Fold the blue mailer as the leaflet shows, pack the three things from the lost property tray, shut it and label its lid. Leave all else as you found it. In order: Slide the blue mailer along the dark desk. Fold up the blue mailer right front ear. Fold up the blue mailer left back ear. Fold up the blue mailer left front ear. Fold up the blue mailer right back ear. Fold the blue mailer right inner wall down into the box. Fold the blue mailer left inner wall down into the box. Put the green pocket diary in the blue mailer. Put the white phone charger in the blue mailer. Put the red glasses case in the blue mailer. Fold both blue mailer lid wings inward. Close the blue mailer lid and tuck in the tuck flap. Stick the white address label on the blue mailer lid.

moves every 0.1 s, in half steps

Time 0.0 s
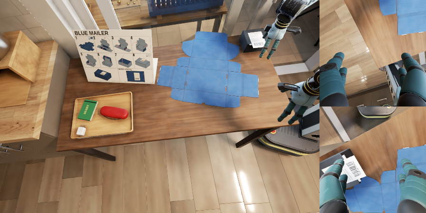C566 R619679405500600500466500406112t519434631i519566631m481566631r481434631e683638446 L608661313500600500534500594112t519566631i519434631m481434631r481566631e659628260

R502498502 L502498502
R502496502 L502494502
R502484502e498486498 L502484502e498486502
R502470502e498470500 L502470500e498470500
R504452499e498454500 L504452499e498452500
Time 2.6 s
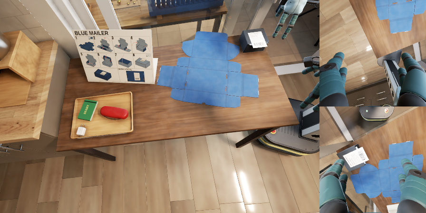C566 R619646406500600500466500406112t519434631i519566631m481566631r481434631e683605445 L608627313500600500534500594112t519566631i519434631m481434631r481566631e659595260

B495514493
B492522489
R503498493 B489530485
B488537481
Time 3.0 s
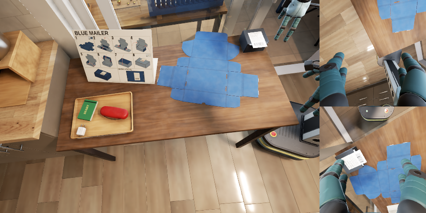C566 R621646400500600500463500407112t519434631i519566631m481566631r481434631e686604438 L607627308500600500537500593112t519566631i519434631m481434631r481566631e656595253

B486543478
B484549475
B482554472
B481558470
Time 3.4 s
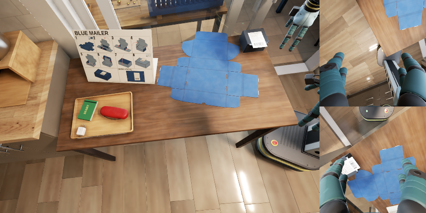C566 R624646386500600500456500410112t519434631i519566631m481566631r481434631e692605419 L603627296500600500544500590112t519566631i519434631m481434631r481566631e648595237

B480561469
B479564468
B479565467
B479566466
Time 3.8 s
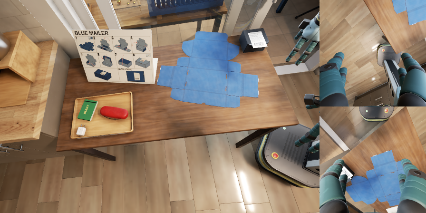C566 R627646367500600500448500415112t519434631i519566631m481566631r481434631e697605394 L597627279500600500552500585112t519566631i519434631m481434631r481566631e636595217

B479565466
B479564467
B480562469
B481558470
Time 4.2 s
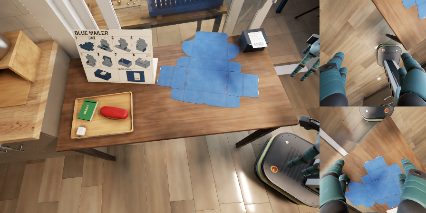C566 R627646348500600500440500420112t519434631i519566631m481566631r481434631e700605368 L589627264500600500560500580112t519566631i519434631m481434631r481566631e621595198

B482554472
B484549475
B486544478
B488537481
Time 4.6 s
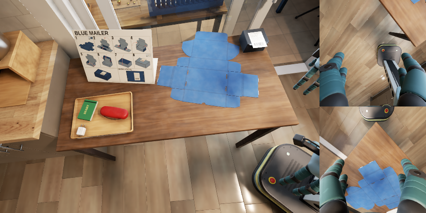C566 R626646334500600500434500425112t519434631i519566631m481566631r481434631e700605348 L581627252500600500566500575112t519566631i519434631m481434631r481566631e609595185

L504498503 B489530484
B492523488
B495516492
B497508496
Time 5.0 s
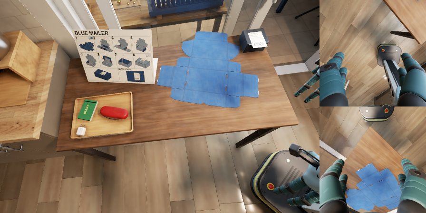C566 R625646326500600500431500428112t519434631i519566631m481566631r481434631e700605338 L578627247500600500569500572112t519566631i519434631m481434631r481566631e602595179

B500504497
B503506495
B505513491
B507520486
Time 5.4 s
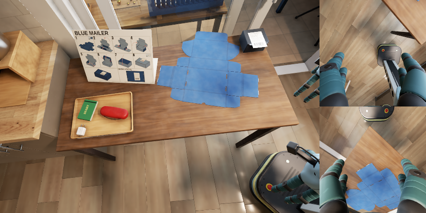C566 R625646327500600500430500429112t519434631i519566631m481566631r481434631e699605336 L576627248500600500570500571112t519566631i519434631m481434631r481566631e598595178

B510527481
B514533476
B516539472
B518544469
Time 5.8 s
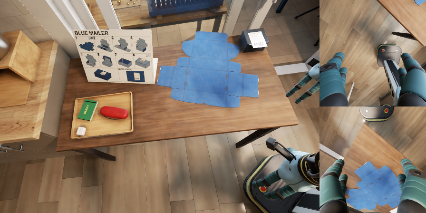C566 R617646326500600500425500434112t519434631i519566631m481566631r481434631e692605330 L563627251500600500575500566112t519566631i519434631m481434631r481566631e582595180

B520548465
B522552462
B524556460
B525560457
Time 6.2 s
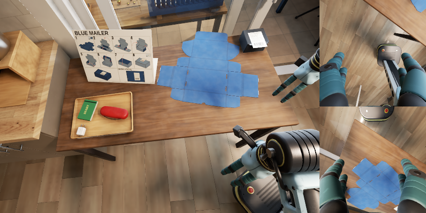C566 R606646326500600500418500443112t519434631i519566631m481566631r481434631e681605322 L544627257500600500582500557112t519566631i519434631m481434631r481566631e554595185

B526562455
B527564454
B528565453
B528565453
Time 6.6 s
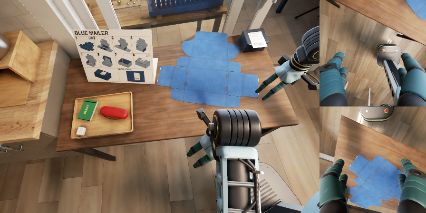C566 R592646328500600500411500455112t519434631i519566631m481566631r481434631e666605314 L521627268500600500589500545112t519566631i519434631m481434631r481566631e521595196

B528565453
B528564454
B527562454
B526560456
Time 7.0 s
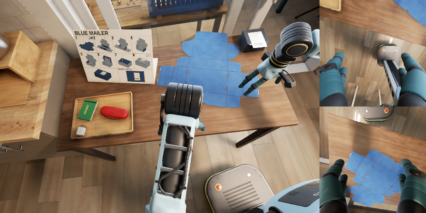C566 R578646332500600500405500468112t519434631i519566631m481566631r481434631e650605307 L499627283500600500595500532112t519566631i519434631m481434631r481566631e490595211

B524558458
B523554461
B521550464
B519546467
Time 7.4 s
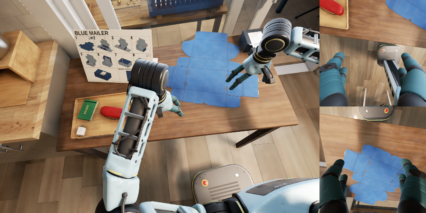C566 R567646337500600500402500479112t519434631i519566631m481566631r481434631e636605304 L483627298500600500598500521112t519566631i519434631m481434631r481566631e465595227

B516541471
B514535475
B512528479
B509522484
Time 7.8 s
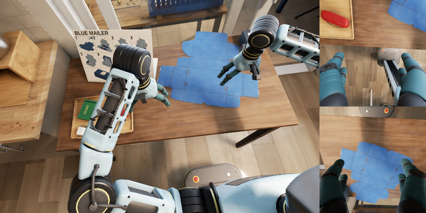C566 R561646341500600500401500487112t519434631i519566631m481566631r481434631e626605303 L473627308500600500599500513112t519566631i519434631m481434631r481566631e450595239

B506516489
B504510493
hold
hold
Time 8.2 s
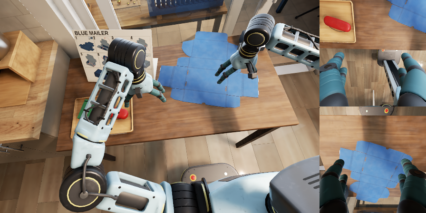C566 R559646342500600500401500489112t519434631i519566631m481566631r481434631e623604302 L471627312500600500599500511112t519566631i519434631m481434631r481566631e446595243

hold
hold
hold
hold
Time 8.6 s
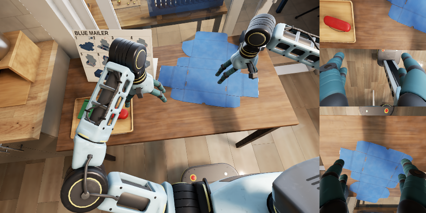C566 R559646342500600500401500489112t519434631i519566631m481566631r481434631e623605302 L471627312500600500599500511112t519566631i519434631m481434631r481566631e446595243

hold
hold
hold
hold
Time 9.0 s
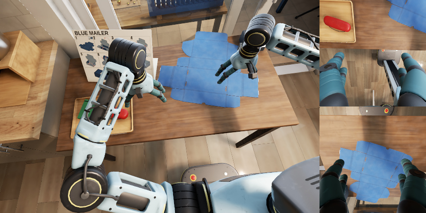C566 R559646342500600500401500489112t519434631i519566631m481566631r481434631e623605302 L471627312500600500599500511112t519566631i519434631m481434631r481566631e446595243

hold
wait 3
R513512506504502499500 L507508511500524500500e495514521
R522524516508506501500 L511518523500552500500e491528539
R532538525513508500500 L516528535500578500500e494530549
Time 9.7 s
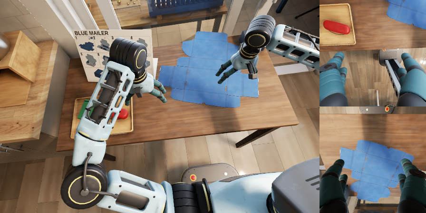C566 R560647343500600502400501491112t519434631i519566631m481566631r481434631e625605302 L472628313500600500600500499112t519566631i519434631m481434631r481566631e445597246

R537546529515510499500 L518532542500594500500e503522547
R540550532517512499500 L520536547502604501500e510514546
R544554534519512500500 L521538549502610501500e514512547
R547556537521512501500 L523540552502612501500e517512550
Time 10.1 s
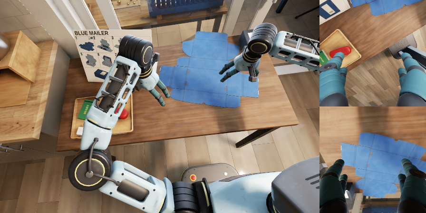C566 R566656349501599511400502497112t519434631i519566631m481566631r481434631e631607303 L475634321500600500583500444112t519566631i519434631m481434631r481566631e446600254

R549560537522514499500 L523542556500610500500e521512551
R548560539522514499500 L525546559501602498500e524514554
R548562539522514499500 L524548561500596500500e526514555
R548562539523514499500 L526550566504590501500e530516556
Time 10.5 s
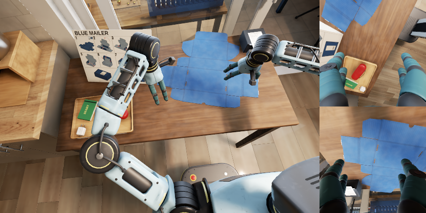C566 R575666357503597523400502505112t519434631i519566631m481566631r481434631e637611302 L478642332500600499535499406112t519566631i519434631m481434631r481566631e450602262

R549560537522514499500 L527554570505588504500e533518558
R547558537522512499500 L531560578510592508500e537522561
R543554535520512498500 L534566587513598511500e539526559
R540552532519512500500 L536574594518604515500e540532558
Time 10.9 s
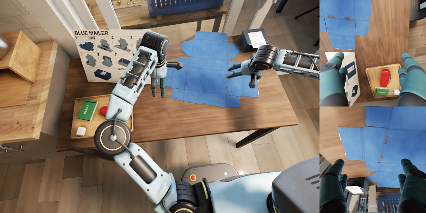C566 R582677364506594535401502513112t519434631i519566631m481566631r481434631e642614302 L483652345497600503481503402112t519566631i519434631m481434631r481566631e456606272

R539548530517510499500 L538578599524610516500e539536555
R533542526515510499500 L540580602527614520500e534544549
R528536522513508498500 L540580602531616521500e530546544
R516522514 L538580601533612522500e527550539
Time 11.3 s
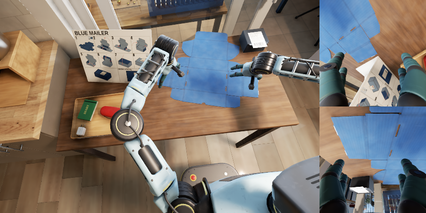C566 R588684369509590543402501519112t519434631i519566631m481566631r481434631e644617302 L490666363495598520424509435112t519566631i519434631m481434631r481566631e462612281

L537578599533608520500e526554536
L532572593532600519500e528556535
L530566586530590516500
L526558574525576515500
